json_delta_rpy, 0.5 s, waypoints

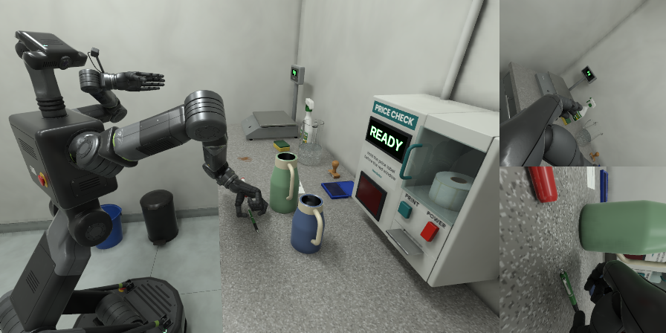R 312 -528 21, -47 -56 -68, 77 -64 0, 20, tips 16 22 106, 17 72 108, 6 44 74, -10 40 66, -21 39 59. L 354 -3 425, 40 -92 -4, -91 -40 5, 96, tips 15 12 123, 21 -106 124, 4 -106 125, -13 -107 122, -28 -104 102. Camera -232 -931 559, 71 54 -45, 61 -79 0

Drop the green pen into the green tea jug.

{"right": {"position": {"x": 1.6, "y": -0.7, "z": -24.5}, "rotation": {"roll": 0.2, "pitch": 0.8, "yaw": 0.5}, "thumb": {"thumb_x": 0.1, "thumb_y": -0.6, "thumb_z": 0.5}, "middle": {"middle_x": -0.4, "middle_y": -0.1, "middle_z": -0.4}, "ring": {"ring_x": 0.0, "ring_y": 0.0, "ring_z": -0.4}, "little": {"little_x": 0.3, "little_y": 0.0, "little_z": 0.0}}, "left": {"position": {"x": -0.3, "y": -0.1, "z": 0.1}, "rotation": {"roll": -0.1, "pitch": 0.0, "yaw": 0.0}}}
